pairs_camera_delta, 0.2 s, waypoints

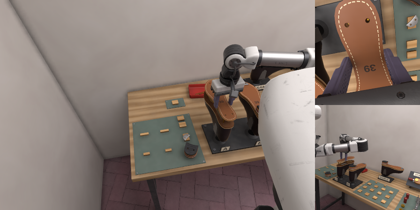R 275 -7 799, 9 68 73, -98 18 -5, 53. Base. Camera 814, -9 -69 -72

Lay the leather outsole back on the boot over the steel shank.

position x=+0 y=+4 z=+4 rotation rx=+0.1 ry=+0.0 rz=+0.0 grip=-10 | base forward=+0 left=+0 turn_left=+0.0
